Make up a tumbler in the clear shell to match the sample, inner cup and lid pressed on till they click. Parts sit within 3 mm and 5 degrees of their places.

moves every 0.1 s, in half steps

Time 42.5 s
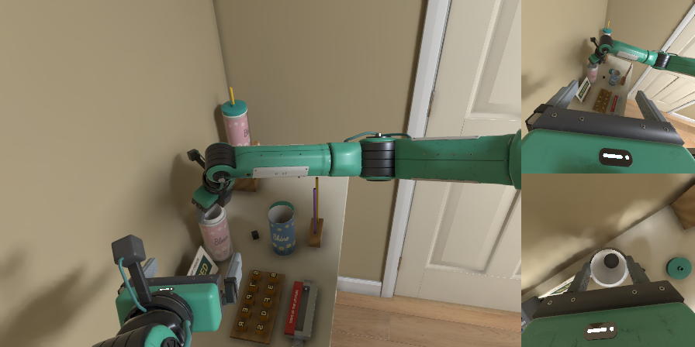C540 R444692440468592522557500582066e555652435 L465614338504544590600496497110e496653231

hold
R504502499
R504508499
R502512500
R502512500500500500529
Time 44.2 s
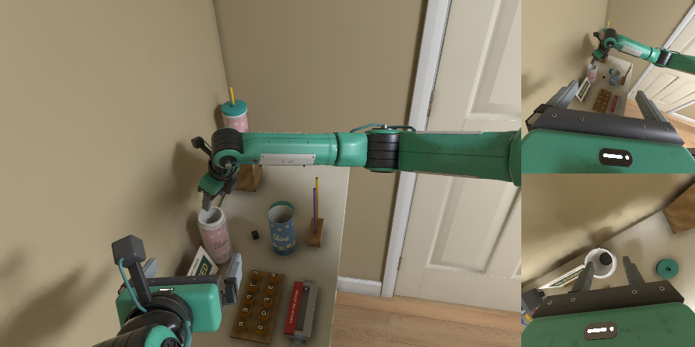C540 R450684444467592520552500586054e560650442 L465614338504544590600496497110e496653231

R568510546500478502500e568522548
R575528551500474500500e576524547
R575542551500470500500e579524542
R575552551500470500500
R575556551500472500500
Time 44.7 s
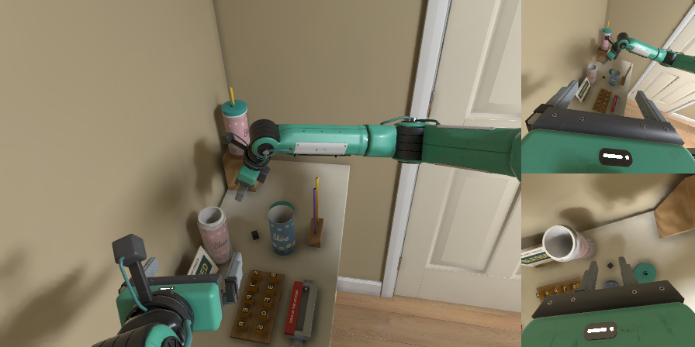C540 R468693457463592512529500596040e582656455 L465614338504544590600496497110e496653231

R572558549500472500500
R572558548500470502500
R574558549500470502500
R574556549500472500500
R570554546500474500500
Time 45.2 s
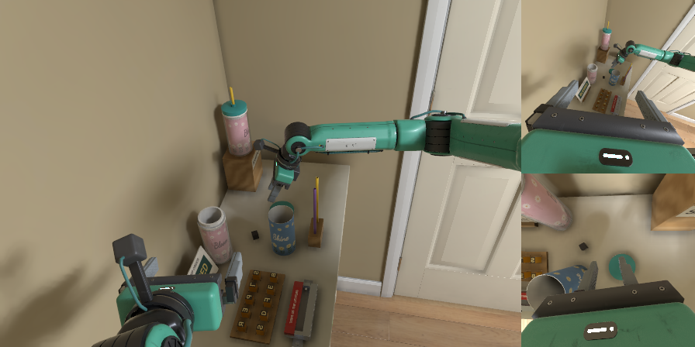C540 R488709471460592501503500600040e603658462 L465614338504544590600496497110e496654231

R563550541500476500500
R548538530500480500500
R532524520500486500500
R516510509
hold
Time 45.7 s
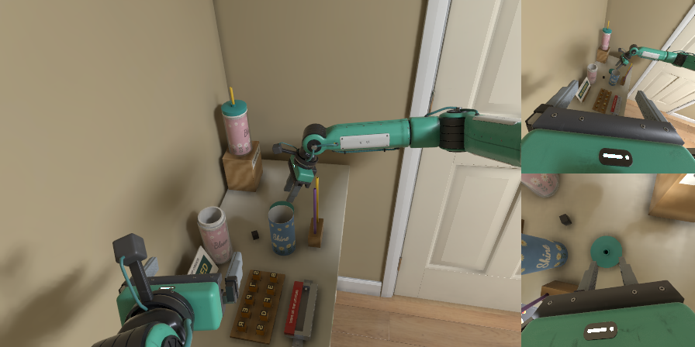C540 R499719478460592494487500599040e612658464 L465614338504544589600496497110e496654231

hold
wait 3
R501496496
hold
hold
hold
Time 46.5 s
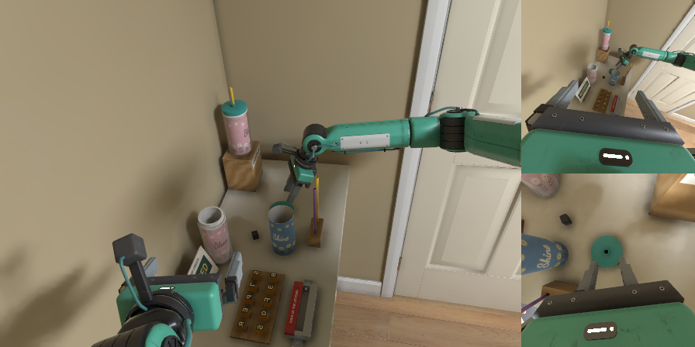C540 R499719478460592495487500599040e612658464 L465614338504544590600496497110e496653231

R487508494
R472520491
R467530488
R472532491
R485530495
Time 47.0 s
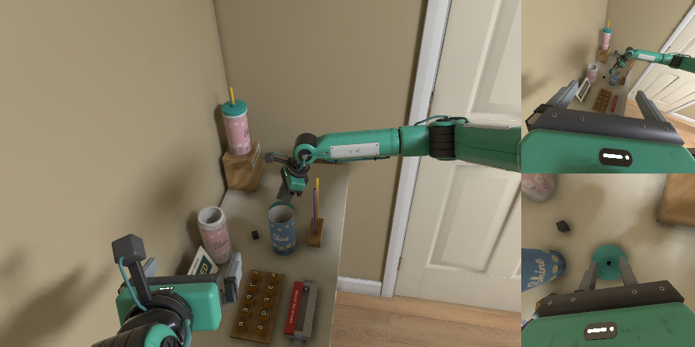C540 R492726476461592494487501599040e605661461 L465614338504544589600496497110e496653231

R495526497
R502516498
hold
hold
R502496498502500500460
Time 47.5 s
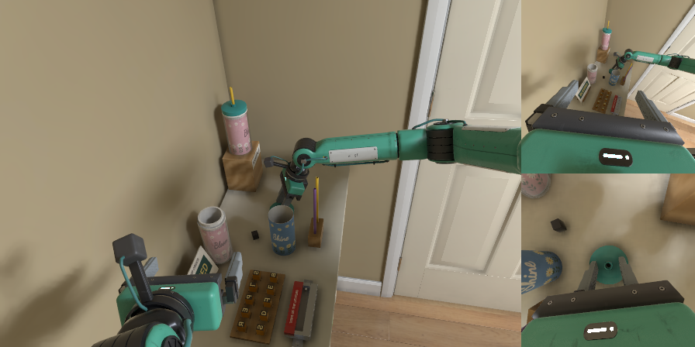C540 R492729476460592495487500599040e604663459 L465614338504544590600496497110e496653231

hold
hold
hold
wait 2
R502478498
R502454498
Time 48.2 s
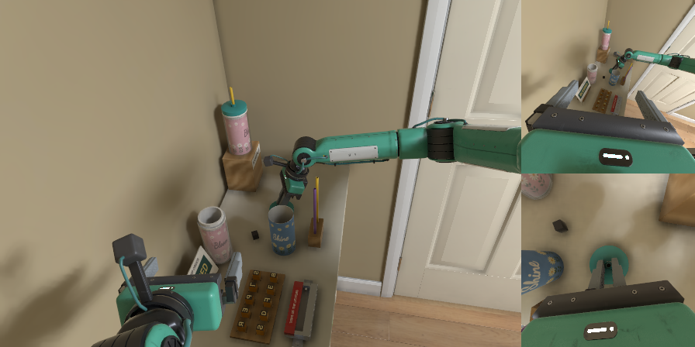C540 R492726476461592495487500599015e604662460 L465614338504544590600496497110e496654231

R497428494500504502500
R493410485498510500500
R485398476498516500500
R478396472500520500500
R473400466500524500500
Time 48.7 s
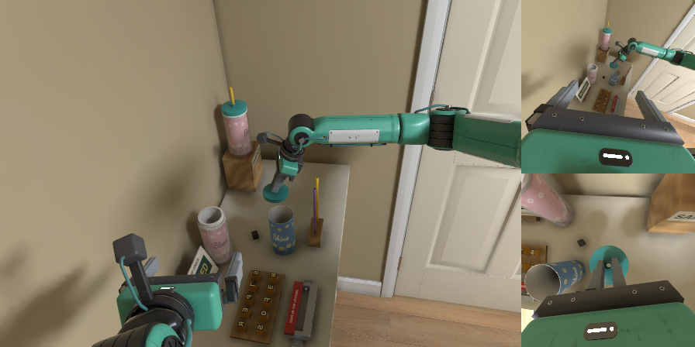C540 R488702472460592500501500600015e604655464 L465614338504544590600496497110e496654231

R470404461500526500500
R462416450500528500500
R454428441500528500500
R446450431500528500500
R439468424500526500500
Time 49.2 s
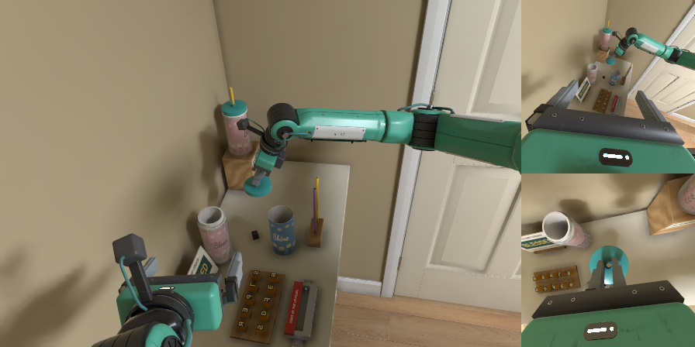C540 R475684457461592511526500596015e590652461 L465614338504544590600496497110e496653231

R436484420500526500500
R438492418500524500500
R440498420500524500500e416512441
R444498427500522500500
R457498445500516500500
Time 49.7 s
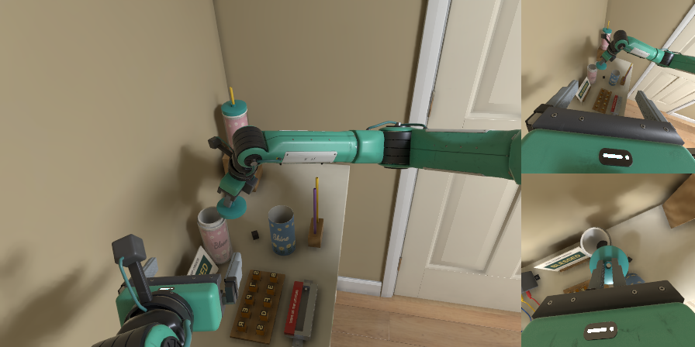C540 R459682437465592519546500589015e569654447 L465614338504544590600496497110e496653231

R475498462500510500500
R491498483
R499498494500502502500
hold
hold
hold
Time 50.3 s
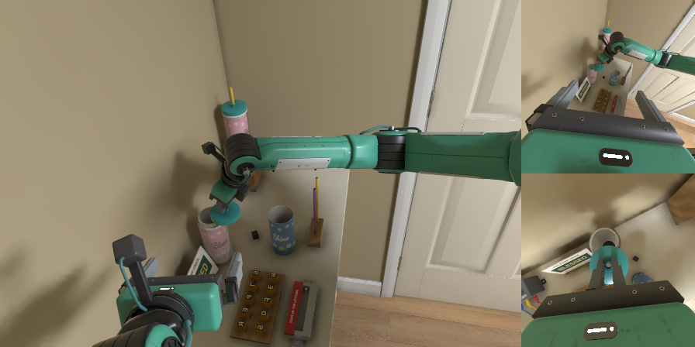C540 R456682433465591520550500587015e564654443 L465614338504544590600496497110e496653231

hold
R502498502
R505498503
hold
hold
hold
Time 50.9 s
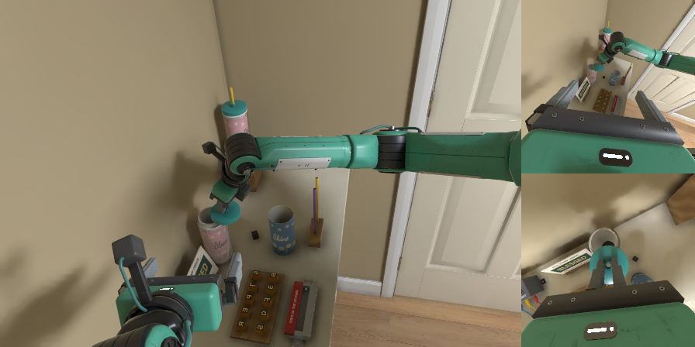C540 R456682434465592520550500587015e564654444 L465614338504544590600496497110e496653231

R489500504
R474504511
R460508516
R455510519
R461506518
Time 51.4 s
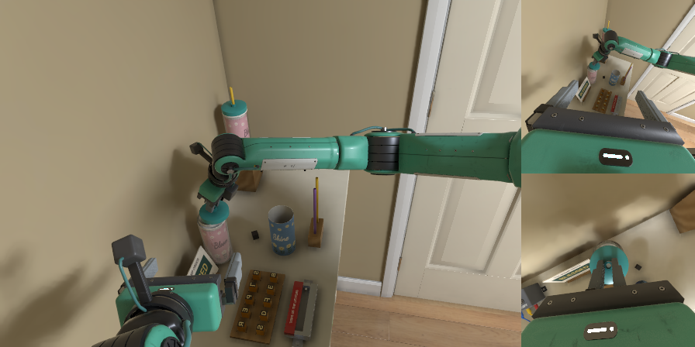C540 R447685437465592520550500587015e559651440 L465614338504544590600496497110e496653231

R474504511
R489508504
R498514502
R502518502
R502516500
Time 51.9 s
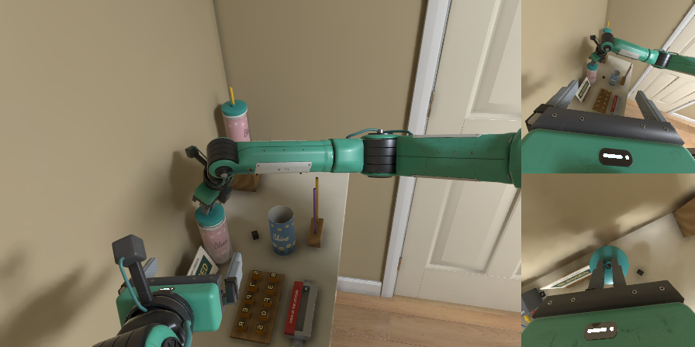C540 R444688439465592520550500587015e556651437 L465614338504544590600496497110e496653231

R502510500
hold
hold
R502512500
R502526500498500498500
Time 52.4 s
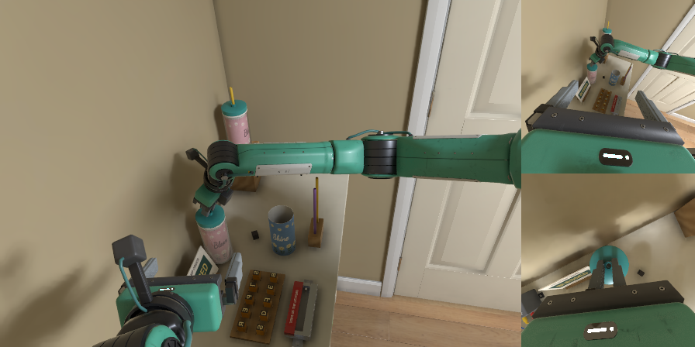C540 R444690439465591520550500587015e556652437 L465614338504544590600496497110e496653231

R502538500497500496500
R498546502
R498550502
R498546502
R498532502
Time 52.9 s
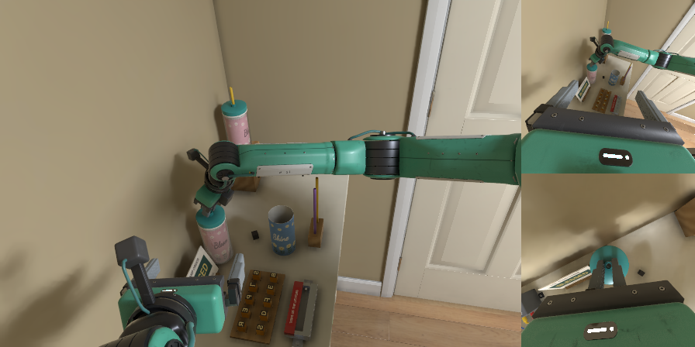C540 R444690439465591520550500587015e556652436 L466614337504544590600497497110e496654231

R500516502499500496500
R502502500500500498500
R504490499500500500500
R504488499
hold
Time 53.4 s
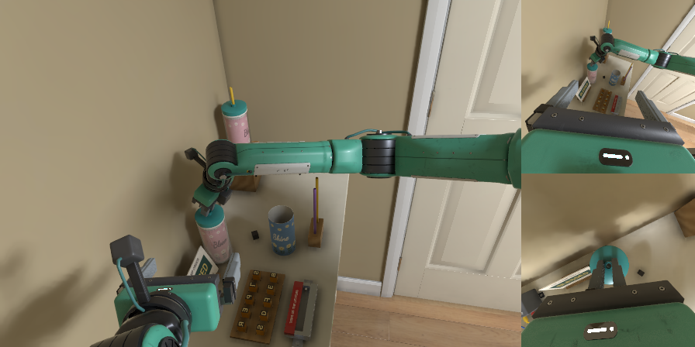C540 R444689439466592520550500587015e556651437 L465614338504544590600496497110e496654231

R506490497
hold
hold
hold
hold
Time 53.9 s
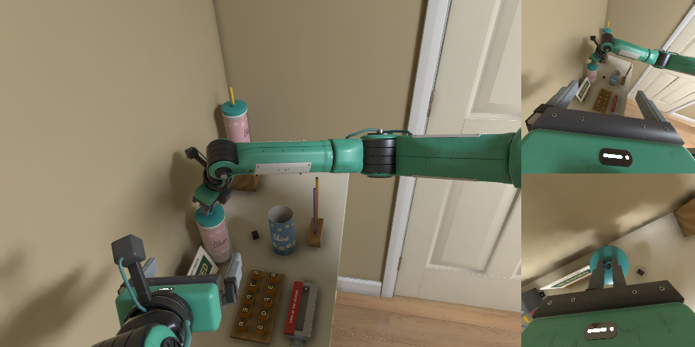C540 R444689439465592520550500587015e556651437 L465614338504544590600496497110e496653231

hold
R504502499
R504510499
R502512500
R502510500500500500525
hold
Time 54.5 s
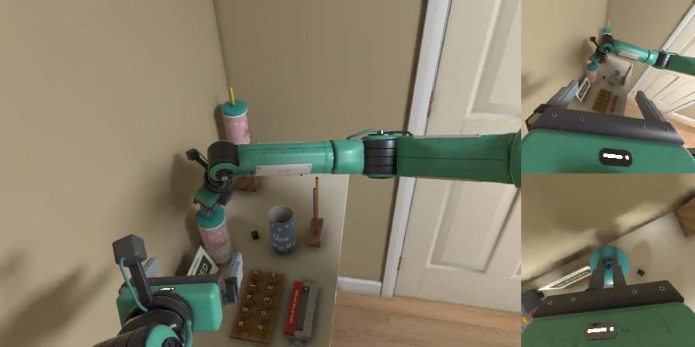C540 R444690439465592520550500587021e556652437 L465614338504544590600496497110e496653231

hold
hold
hold
hold
R502482500
R504462499
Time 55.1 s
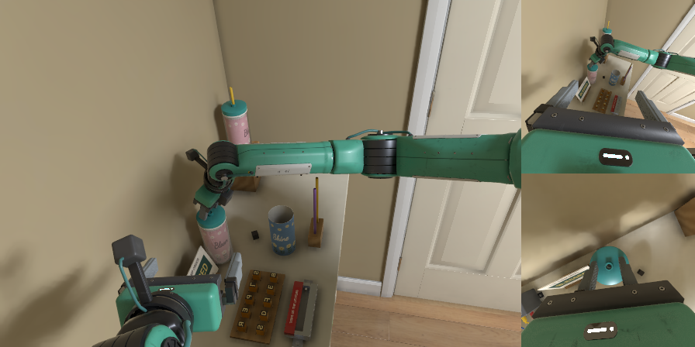C540 R444689439465592520550500587040e556652437 L465614338504544590600496497110e496653231

R513448502500496500500
R525446503500492500486e509490517
R540452507500486500500e523498526
R555462510500480498500
R574466517500474498500
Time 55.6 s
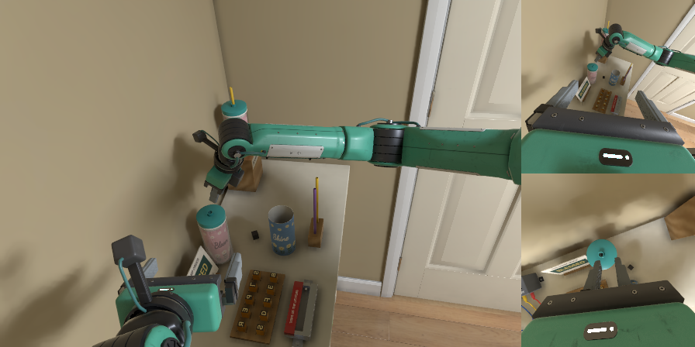C540 R454677440464592516538499592026e562650444 L465614338504544590600496497110e496654231

R589466518500468498500
R599474520500466498500
R605484519499464496500
R608492520499464496500
R608496520499464496500
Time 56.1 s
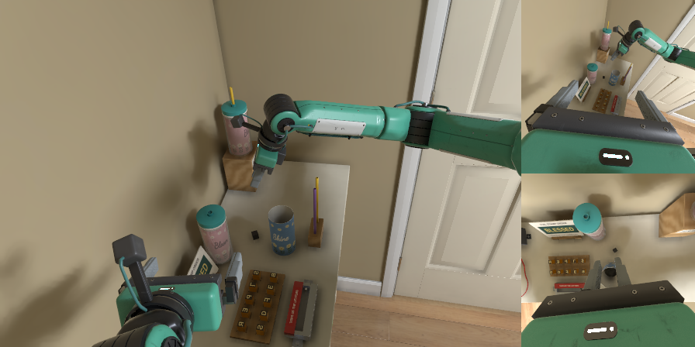C540 R480672446463593504507499600026e586649460 L465614338504544590600496497110e496654231

R608498520499464496500
R610500520499464496500
R608500520499464496500
R608500520499464496500
R603498517498466498500
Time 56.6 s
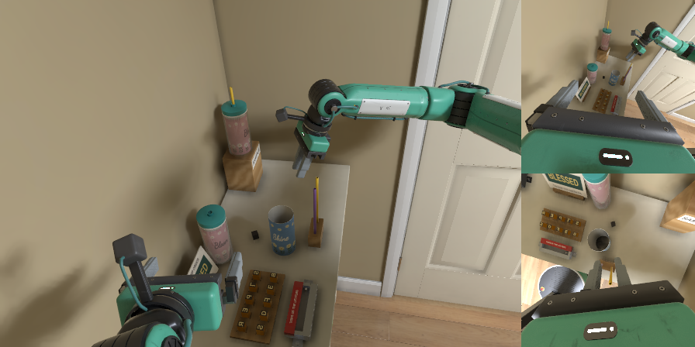C540 R509672452466594492475499597026e615643470 L465614338504544590600496497110e496654231

R595498517498470498500
R572498513500476498500
R546498508500484498500
R523500502500492498500
hold
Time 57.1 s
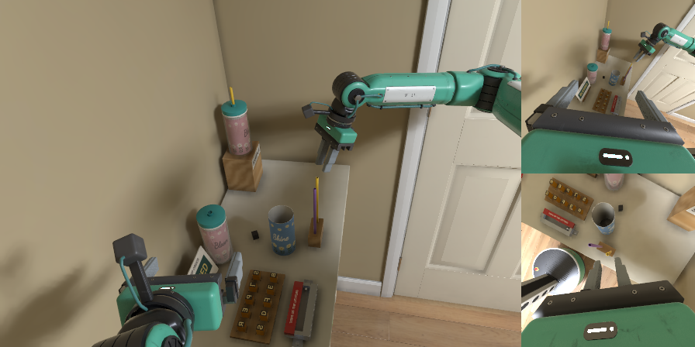C540 R523673455469594486460500591026e632635472 L465614338504544590600496497110e496654231

hold
hold
hold
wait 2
R501496496
hold
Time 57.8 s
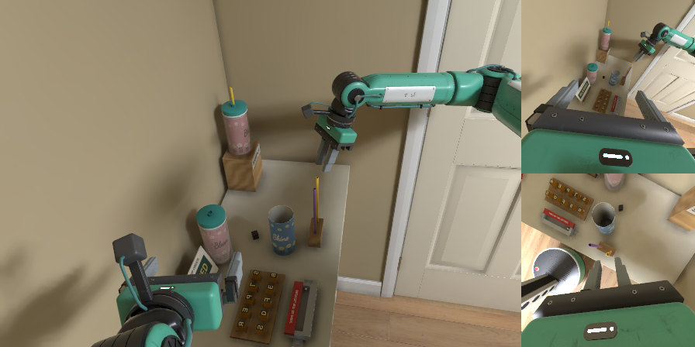C540 R523672454469594486460500592026e632635472 L465614338504544590600496497110e496654231

hold
hold
R493510493
R486522490
R484534489
R488538492
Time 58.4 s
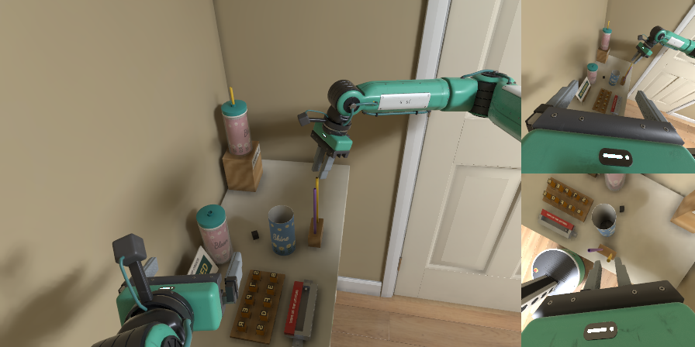C540 R519678453469594486460500591026e629638472 L465614338504544589600496497110e496654231

R495544495
R500544498
R502536498
R502528498
R502516498
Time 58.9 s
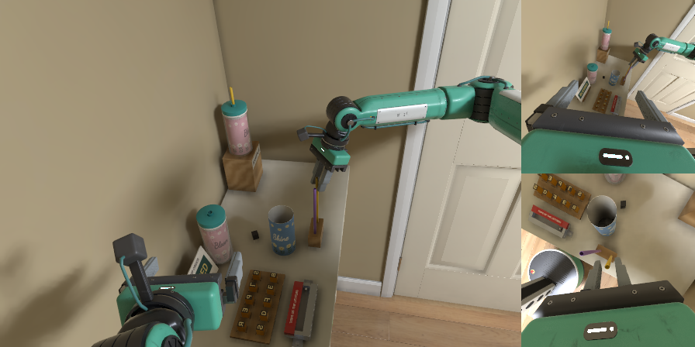C540 R519688453469594486460500591026e629641471 L465614338504544590600496497110e496654231

hold
hold
R502496498500500500497
R502496498500500500496
R502496498500500500497
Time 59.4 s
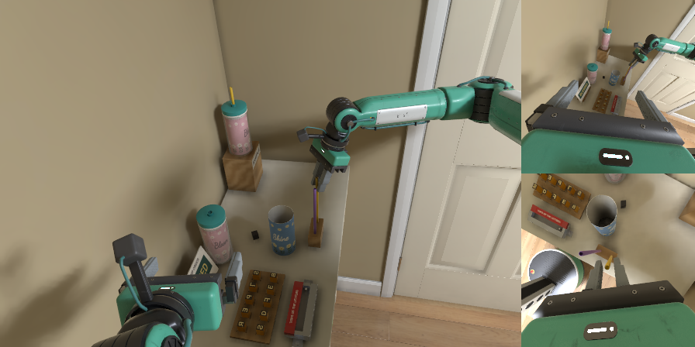C540 R519688453469594486460500591020e629641471 L465614338504544590600496497110e496654231

hold
R502498500502500500497
hold
R502498498500500500497
hold
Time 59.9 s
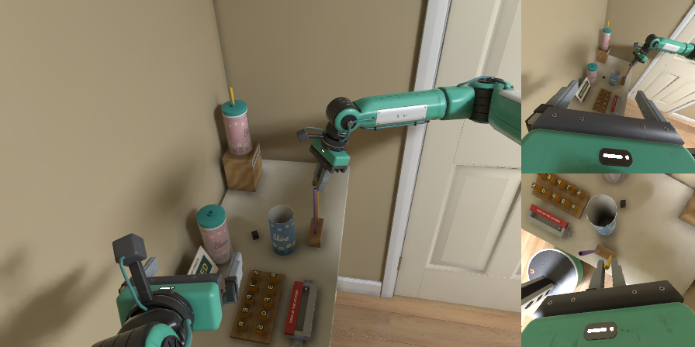C540 R519688453469594486460500591014e629641471 L465614338504544590600496497110e496654231

R502498498500500500497
hold
R502498498500500500497
hold
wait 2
R502476498
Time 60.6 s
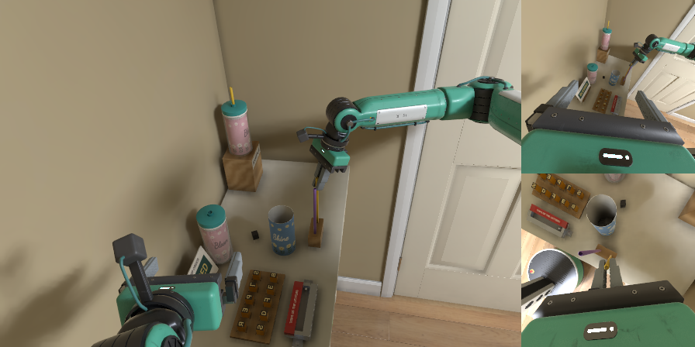C540 R519689453469594486460500591007e629642471 L465614338504544590600496497110e496654231

R502450498
R501422496500502500500
R499404494500504500500
R487392494500514500500
R474394493500526500500
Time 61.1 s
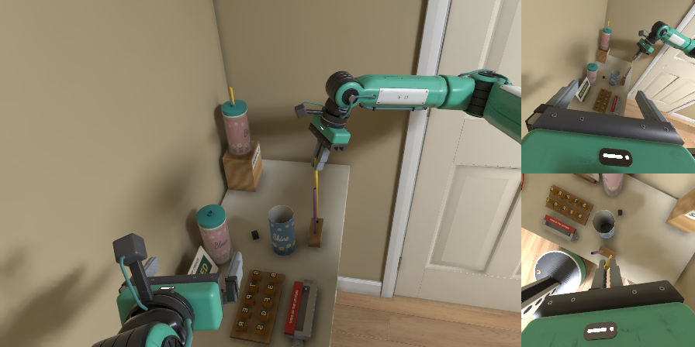C540 R518668452468594488464500593007e625638472 L465614338504544590600496497110e496654231

R466400490500534500500
R461408489500538500500
R452420485500540500500
R442436482500538500500
R429454479500538500500
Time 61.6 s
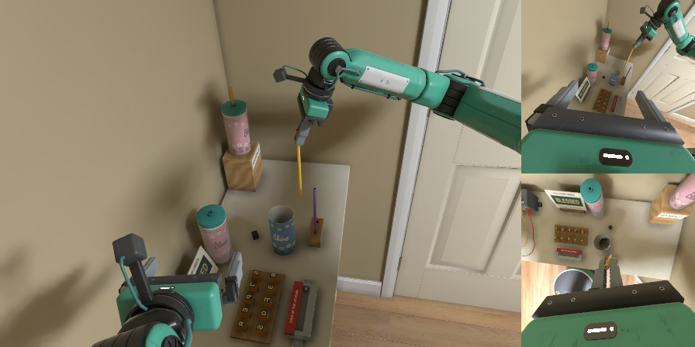C540 R505645450466594499498500600007e605636470 L465614338504544589600496497110e496654231

R420470474500538502500
R411486472500538502500
R407496471500538500500e402480464
R403498469500540500500e400474458
R403498471502540502500
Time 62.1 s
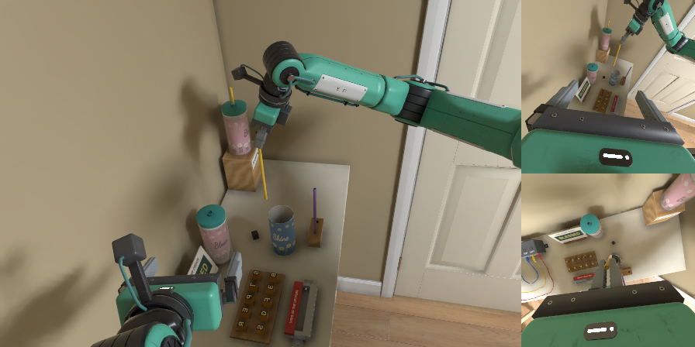C540 R481642443469594511534500594007e578633461 L465614338504544590600496497110e496653231

R403500469502538502500
R403500469500538502500
R407500471500536500500
R416500475500534500500
R435498482500526502500
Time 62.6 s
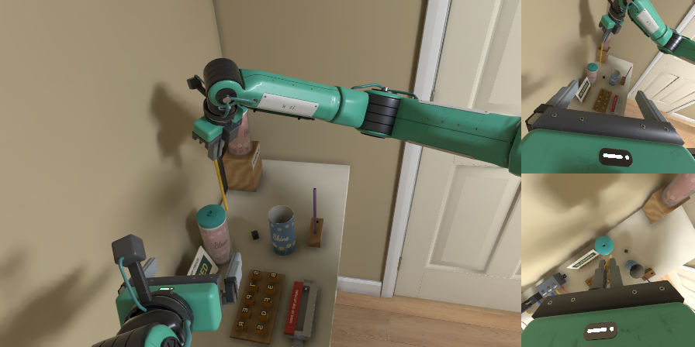C540 R455642435475594521564499577007e553627444 L465614338504544590600496497110e496654231

R459500487500518502500
R483500495
R498500500500502502500
R502498502
hold
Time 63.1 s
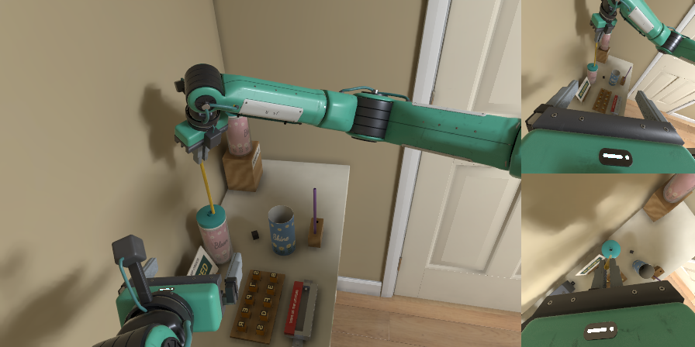C540 R449642434476594524570500572007e548625438 L465614338504544590600496497110e496654231

hold
hold
hold
R504500501
hold
hold
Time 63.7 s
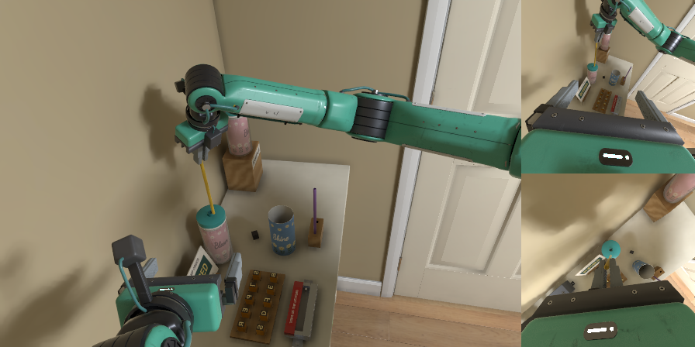C540 R449642434476594524570500572007e548625439 L465614338504544590600496497110e496654231

R502498500
hold
R499500504
R490502514
R486504521500500498500
R486504521498500498500
R491508516
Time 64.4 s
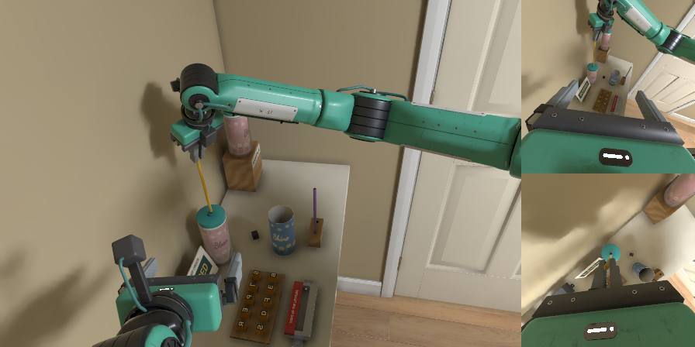C540 R446643438477595523570500572007e547623437 L465614338504544590600496497110e496654231

R497514507
R502518500
R504518499
R504514499
hold
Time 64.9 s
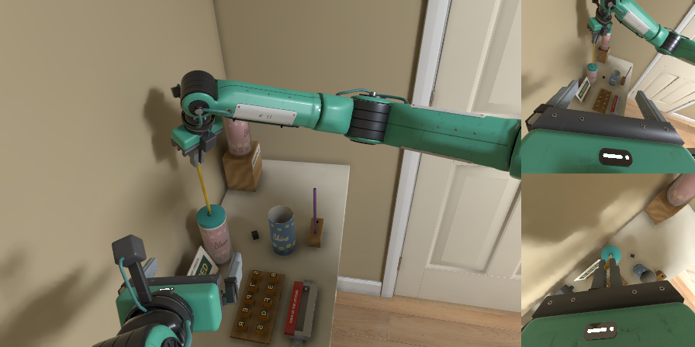C540 R446648438477595523570500572007e547625437 L465614338504544590600496497110e496654231

hold
hold
hold
R502514500
R502534500
R504558501
